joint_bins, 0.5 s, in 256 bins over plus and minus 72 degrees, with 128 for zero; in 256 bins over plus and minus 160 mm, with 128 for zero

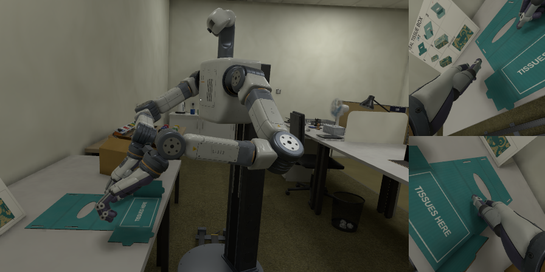R joints 61 -10 -90 67 38 -80 80, 491 178 10, -23 -2 -97, 97 4 -23, 0, tips 64 96 80, 23 80 105, 5 84 111, -13 78 106, -31 68 91. L joints 7 52 -5 98 52 -61 -16, 533 439 60, 5 19 -98, -93 37 2, 0, tips 64 -96 79, 23 -80 104, 5 -84 111, -13 -79 106, -32 -68 91. Torso joints 726. Base. Camera 612 1052 394, -41 -89 -18, -91 41 5

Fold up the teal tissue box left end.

128 128 128 128 128 128 128 0 128 128 128 128 128 128 128 128 127 128 128 128 128 128 128 126 117 123 123 92 137 146 0 128 128 128 128 128 128 128 128 128 128 128 128 128 128 128 128 128 128 128
